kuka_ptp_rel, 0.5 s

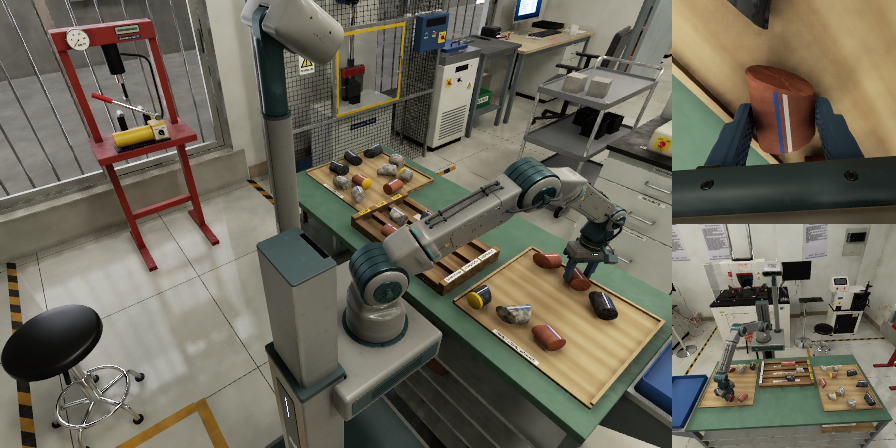R joints 20 57 5 67 -6 56 -71, 681 -201 45, 0 -1 -100, -84 55 -1, 49. Torso joints 557. Base. Camera -386 -467 886, 46 65 -60, 81 -59 -1

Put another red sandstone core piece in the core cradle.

PTP_REL {A1 -0.41, A2 -2.78, A3 -0.20, A4 1.45, A5 0.43, A6 1.40, A7 1.66}
GRIP(38.1)
